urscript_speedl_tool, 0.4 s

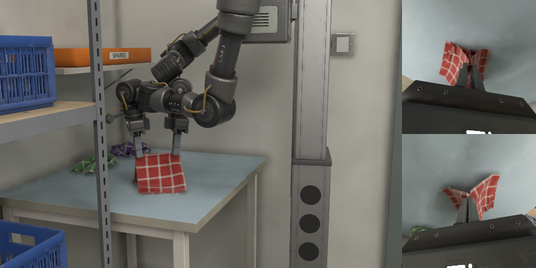R -89 339 1530, -11 99 1, 25 3 -97, 2. L -208 338 1498, 8 99 6, -26 -4 96, 9. Base. Camera 1236, 0 18 98, 100 1 0

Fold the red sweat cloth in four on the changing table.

speedl(in_tool([-0.012, -0.040, -0.106, 0.08, -0.09, -0.33]), a=5) # right
rq_move(248) # right
speedl(in_tool([-0.013, 0.004, -0.108, -0.17, -0.03, -0.30]), a=5) # left
rq_move(239) # left
set_base([0.000, 0.000, 0.000])
